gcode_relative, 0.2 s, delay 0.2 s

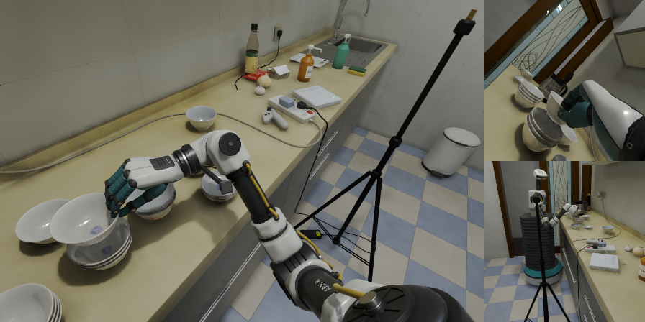R 455 -60 1001, 10 73 -68, -5 68 73, 0, tips 16 42 124, 19 56 125, 5 52 125, -12 54 120, -28 50 109. Base. Head -38 37. Camera 105 -57 1384, 57 -49 -66, -61 -79 5

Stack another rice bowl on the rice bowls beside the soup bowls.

G91 G1 X-0.3 Y0.3 Z-13.1 A-1.0 B0.2 C0.0 S0.4
